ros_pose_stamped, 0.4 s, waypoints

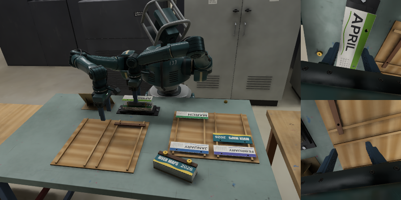R 473 -221 95, 1 0 -100, 100 2 1, 70. L 290 -114 82, 0 -1 -100, 100 1 0, 55. Base. Camera 1318 209 696, -84 -21 -51, -20 98 -7
right_pose: {position: {x: 0.4732, y: -0.2212, z: 0.0950}, orientation: {x: 0.702, y: 0.712, z: 0.004, w: 0.002}}
right_gripper: {position: 0.0701}
left_pose: {position: {x: 0.2905, y: -0.1144, z: 0.0821}, orientation: {x: 0.703, y: 0.711, z: -0.005, w: 0.003}}
left_gripper: {position: 0.0551}
base: {forward: 0.0000, left: 0.0000, turn_left: 0.000}

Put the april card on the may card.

right_pose: {position: {x: 0.4732, y: -0.2213, z: 0.0950}, orientation: {x: 0.705, y: 0.709, z: 0.004, w: -0.001}}
left_pose: {position: {x: 0.2972, y: -0.1137, z: 0.0776}, orientation: {x: 0.706, y: 0.708, z: -0.003, w: 0.007}}
left_gripper: {position: 0.0491}
base: {forward: 0.0001, left: 0.0000, turn_left: 0.000}
